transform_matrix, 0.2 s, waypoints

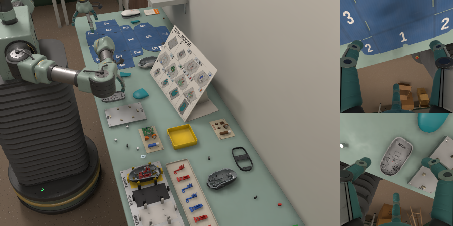R 391 -167 79, 0 0 -100, -4 -100 0, 116, tips 0 -66 147, 57 33 146, -57 33 147. L 375 378 133, 0 0 -100, 21 -98 0, 142, tips 0 82 147, 71 -41 147, -71 -41 147. Base. Camera 235 -1484 1175, 24 67 -70, 95 -32 1
right matrix: 0.999 -0.039 0.001 0.391 -0.039 -0.999 -0.002 -0.167 0.001 0.002 -1.000 0.079; gripper: 0.116; thumb: 0.000 -0.066 0.147; index: 0.057 0.033 0.146; middle: -0.057 0.033 0.147
left matrix: 0.978 0.208 -0.002 0.375 0.208 -0.978 0.000 0.378 -0.002 -0.001 -1.000 0.133; gripper: 0.142; thumb: 0.000 0.082 0.147; index: 0.071 -0.041 0.147; middle: -0.071 -0.041 0.147
base: 0.000 0.000 0.000

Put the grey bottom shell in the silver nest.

right matrix: 0.999 -0.044 0.001 0.400 -0.044 -0.999 -0.002 -0.162 0.001 0.002 -1.000 0.051; gripper: 0.115; thumb: 0.000 -0.066 0.146; index: 0.057 0.033 0.147
left matrix: 0.980 0.197 0.005 0.375 0.197 -0.980 0.000 0.378 0.005 0.001 -1.000 0.133
